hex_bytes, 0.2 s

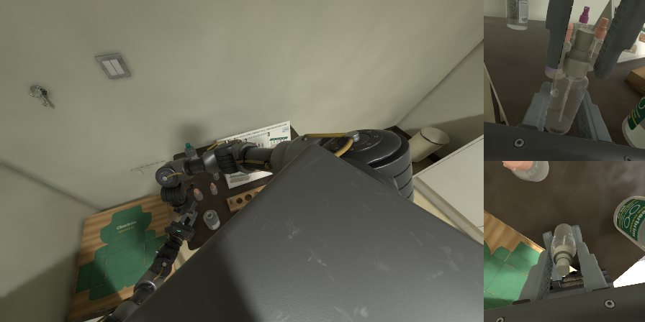R -255 769 256, 0 100 0, 95 0 -32, 31. L -255 824 261, 30 21 93, 95 0 -30, 32. Base. Head -44 54. Camera 863, 0 81 58, 100 0 0

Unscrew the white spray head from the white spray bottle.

800800800800800800E30800800800800800800CC8800800800800800
